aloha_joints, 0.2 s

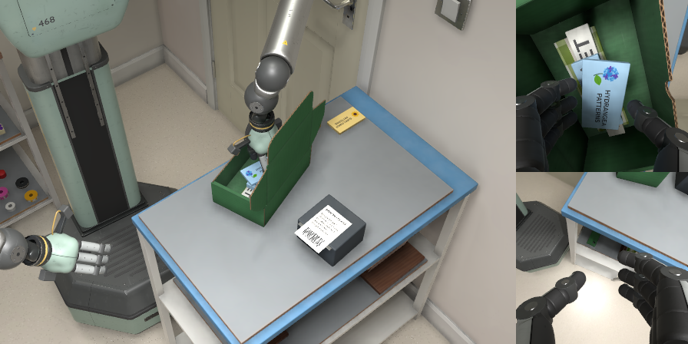R joints 50 52 -60 93 -71 13 86, 489 -174 929, -10 63 -77, 83 48 29, 38, tips 0 -29 145, 23 27 146, 0 27 147, -23 27 147. L joints 68 58 -93 111 -72 -20 142, 430 292 865, 2 0 -100, -100 -3 -2, 59, tips 0 40 145, 23 -37 147, 0 -37 147, -23 -38 147. Torso joints 826. Base. Camera 1308 -273 2137, -53 33 -78, 54 84 0
[1.185, 1.008, -1.623, 1.931, -1.265, -0.342, 2.472, 0.47, 0.000, 0.040, 0.145, 0.023, -0.037, 0.147, 0.000, -0.037, 0.147, -0.023, -0.038, 0.147, 0.877, 0.911, -1.054, 1.618, -1.246, 0.226, 1.509, 0.30, 0.000, -0.029, 0.145, 0.023, 0.027, 0.146, 0.000, 0.027, 0.147, -0.023, 0.027, 0.147, 0.826, 0.000, 0.000, 0.000]

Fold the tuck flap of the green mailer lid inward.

[1.261, 1.024, -1.645, 1.997, -1.310, -0.305, 2.535, 0.47, 0.000, 0.040, 0.145, 0.023, -0.038, 0.147, 0.000, -0.038, 0.147, -0.023, -0.038, 0.147, 0.876, 0.911, -1.054, 1.617, -1.246, 0.226, 1.508, 0.30, 0.000, -0.029, 0.145, 0.023, 0.026, 0.146, 0.000, 0.027, 0.147, -0.023, 0.027, 0.147, 0.827, 0.000, 0.000, 0.000]
